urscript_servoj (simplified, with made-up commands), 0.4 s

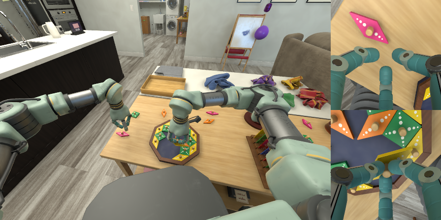R joints 84 37 -90 124 -132 110 73, 397 -141 97, 0 0 -100, -93 37 0, 7, tips 0 -10 146, 11 6 146, -11 6 146. L joints 87 25 -95 86 -123 101 -12, 548 118 84, 0 0 -100, 75 -66 0, 20, tips 0 18 146, 16 -9 147, -15 -9 147. Torso joints 266. Base. Head -12 43. Camera 108 -18 587, 71 -15 -68, -21 -98 0
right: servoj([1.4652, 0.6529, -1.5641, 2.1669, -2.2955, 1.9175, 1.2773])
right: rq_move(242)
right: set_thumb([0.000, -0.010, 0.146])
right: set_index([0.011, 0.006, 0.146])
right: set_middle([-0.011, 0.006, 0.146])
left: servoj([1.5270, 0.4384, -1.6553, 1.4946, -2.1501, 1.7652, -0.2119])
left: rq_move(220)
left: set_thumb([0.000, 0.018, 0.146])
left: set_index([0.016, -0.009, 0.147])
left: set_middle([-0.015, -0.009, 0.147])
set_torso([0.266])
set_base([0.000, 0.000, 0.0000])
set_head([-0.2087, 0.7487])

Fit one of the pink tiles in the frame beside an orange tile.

right: servoj([1.4345, 0.4515, -1.5371, 2.1477, -2.3381, 1.9719, 1.5001])
right: rq_move(255)
right: set_thumb([0.000, -0.006, 0.144])
right: set_index([0.004, 0.002, 0.143])
right: set_middle([-0.005, 0.003, 0.142])
left: servoj([1.5170, 0.4979, -1.6473, 1.4791, -2.1591, 1.7570, -0.1541])
left: set_index([0.016, -0.008, 0.147])
set_base([0.000, 0.000, 0.0003])
